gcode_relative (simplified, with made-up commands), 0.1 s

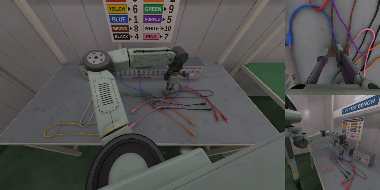R 584 -324 37, -1 0 -100, -97 23 1, 20. Base. Head -18 52. Camera 228 -23 527, 59 -19 -79, -31 -95 0

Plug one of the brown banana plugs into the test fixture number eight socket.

G91 G1 X0.0 Y0.3 Z-4.1
